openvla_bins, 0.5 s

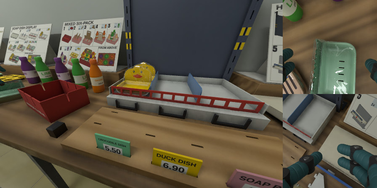R 447 -159 60, -18 51 84, 95 -14 29, 23, tips 0 -20 145, 12 19 146, -12 20 146. L -554 -72 363, 14 61 78, 76 44 -48, 112, tips 0 65 145, 12 -64 147, -12 -64 147. Base. Head 16 26. Camera 175, 0 -90 -44

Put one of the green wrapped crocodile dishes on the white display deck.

128 128 128 128 128 128 47 128 128 128 128 128 128 128 128 128 119 168 129 128 131 130 226 128 128 128 128 128 128 128 128 128 128 128 128 128 128
